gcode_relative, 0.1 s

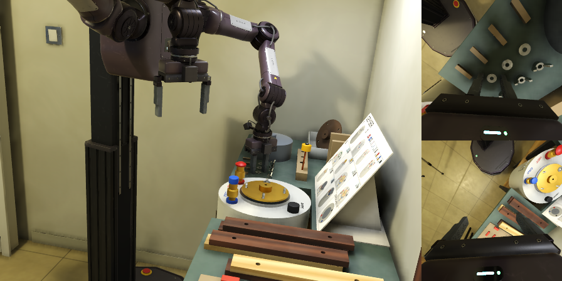R 323 -280 1158, 0 -1 -100, 58 82 -1, 110. L 364 244 832, 0 0 -100, 59 81 0, 38. Base. Camera 833 -1193 1430, -40 86 -31, 90 44 6

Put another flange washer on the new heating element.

T2 G91 G1 X0.0 Y0.0 Z0.0 A0.0 B0.0 C0.0 S0.3
